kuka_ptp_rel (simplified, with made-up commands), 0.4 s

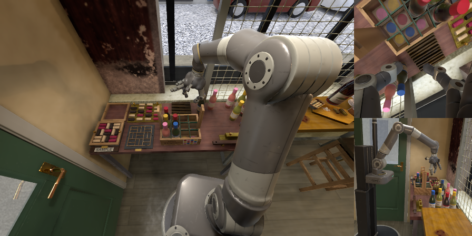R joints -6 22 15 97 -20 68 -65, 590 191 1108, 4 10 -99, 40 91 11, 41, tips 0 -34 176, 30 120 161, 0 31 178, -30 124 157. Torso joints 803. Base. Camera 13 170 1664, 59 11 -80, 18 -98 0

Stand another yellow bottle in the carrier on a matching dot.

PTP_REL {A1 6.74, A2 0.34, A3 -3.27, A4 -0.92, A5 1.20, A6 0.63, A7 -4.03}
SET_index({index_x 0.0, index_y -3.3, index_z 2.1})
